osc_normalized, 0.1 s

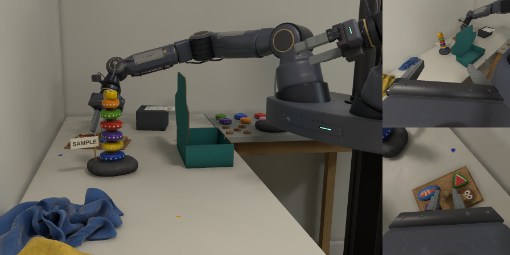R 560 -563 52, 46 32 -83, 57 -82 0, 30. L 314 113 333, 52 -77 -37, -85 -44 -28, 110. Base. Camera 1097 877 407, -52 -83 -22, -85 53 1

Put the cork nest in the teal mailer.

[0.001, 0.001, -0.006, 0.000, 0.000, 0.000, 0.48, 0.000, 0.000, 0.000, 0.000, 0.000, 0.000, -1.00, 0.000, 0.000, 0.000]
